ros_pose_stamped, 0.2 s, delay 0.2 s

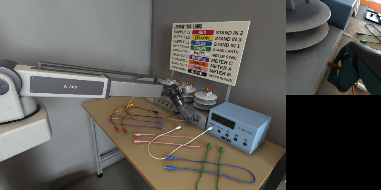R 826 -334 34, 42 6 -91, -16 -98 -14, 0, tips 15 37 104, 19 58 102, 7 32 70, -8 29 63, -17 31 56. Base. Camera -20 -692 557, 69 62 -38, 67 -74 1
pose: {position: {x: 0.8257, y: -0.3337, z: 0.0338}, orientation: {x: -0.972, y: 0.096, z: -0.210, w: 0.051}}
gripper: {position: 0.0000}
thumb: {thumb_x: 0.0153, thumb_y: 0.0370, thumb_z: 0.1035}
index: {index_x: 0.0191, index_y: 0.0578, index_z: 0.1023}
middle: {middle_x: 0.0067, middle_y: 0.0322, middle_z: 0.0699}
ring: {ring_x: -0.0080, ring_y: 0.0286, ring_z: 0.0635}
little: {little_x: -0.0172, little_y: 0.0311, little_z: 0.0559}
base: {forward: 0.0000, left: 0.0000, turn_left: 0.000}

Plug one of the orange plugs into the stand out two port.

pose: {position: {x: 0.8222, y: -0.3336, z: 0.0326}, orientation: {x: -0.975, y: 0.068, z: -0.206, w: 0.054}}
thumb: {thumb_x: 0.0207, thumb_y: 0.0588, thumb_z: 0.0886}
index: {index_x: 0.0229, index_y: 0.0400, index_z: 0.0888}
middle: {middle_x: 0.0067, middle_y: 0.0322, middle_z: 0.0701}
ring: {ring_x: -0.0079, ring_y: 0.0293, ring_z: 0.0624}
little: {little_x: -0.0159, little_y: 0.0311, little_z: 0.0563}
base: {forward: 0.0004, left: 0.0000, turn_left: 0.001}
